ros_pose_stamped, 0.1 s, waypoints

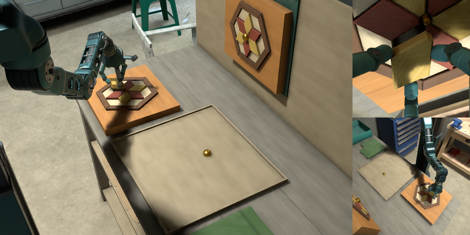R 424 475 89, -2 3 -100, -87 -49 0, 51, tips 0 -34 152, 29 17 152, -29 17 151. Base. Camera 43 -1060 1098, 31 72 -62, 90 -43 -6
pose: {position: {x: 0.4245, y: 0.4751, z: 0.0889}, orientation: {x: -0.862, y: 0.506, z: 0.019, w: 0.009}}
gripper: {position: 0.0505}
thumb: {thumb_x: 0.0000, thumb_y: -0.0336, thumb_z: 0.1522}
index: {index_x: 0.0294, index_y: 0.0170, index_z: 0.1517}
middle: {middle_x: -0.0287, middle_y: 0.0166, middle_z: 0.1515}
base: {forward: 0.0000, left: 0.0000, turn_left: 0.000}

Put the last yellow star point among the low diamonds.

pose: {position: {x: 0.4259, y: 0.4817, z: 0.0867}, orientation: {x: -0.865, y: 0.501, z: 0.021, w: 0.013}}
gripper: {position: 0.0360}
thumb: {thumb_x: 0.0000, thumb_y: -0.0244, thumb_z: 0.1496}
index: {index_x: 0.0214, index_y: 0.0100, index_z: 0.1487}
middle: {middle_x: -0.0207, middle_y: 0.0096, middle_z: 0.1485}
